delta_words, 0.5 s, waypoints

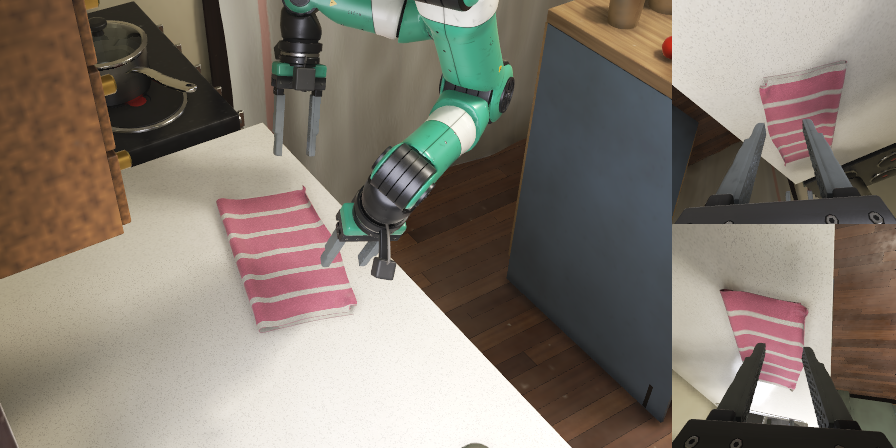R -77 866 1177, -8 89 -46, 95 21 24, 44. L 5 866 915, -28 89 37, -95 -20 -23, 44. Base. Camera 966, -1 66 75, 100 1 0

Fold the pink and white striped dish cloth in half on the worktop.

done
